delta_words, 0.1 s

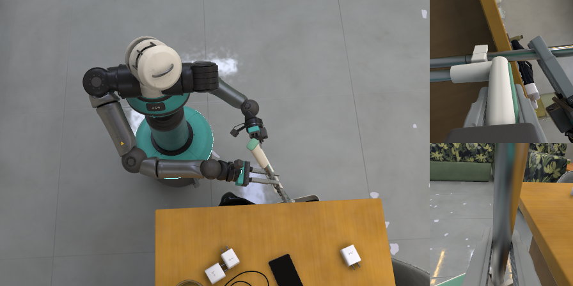R 139 1654 504, 97 23 -8, -9 3 -100, 18. L 99 1723 579, 17 1 -98, -24 -97 -5, 26. Camera 2473, -4 93 36, 100 4 0

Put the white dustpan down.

R right 3 down 15 away 2 tipaway 1 close 18 L up 2 near 2 tipright 1 close 26
